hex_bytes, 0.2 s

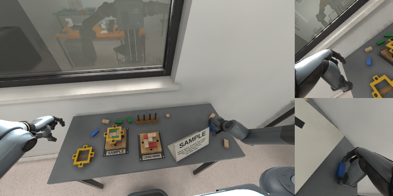R 447 696 384, 21 98 4, -5 -3 100, 27, tips 16 17 124, 26 76 125, 6 44 71, -13 40 63. L -446 520 267, 1 100 0, 12 0 -99, 40, tips 17 -7 124, 27 -85 125, 6 -43 75, -13 -41 66. Base. Camera 1517, 0 72 69, 100 0 0

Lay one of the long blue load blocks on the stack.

800800800800800800E008008008008008008008008007EA7FF8007EA80080080080080080093C800800800800800800800800800800800800800800800
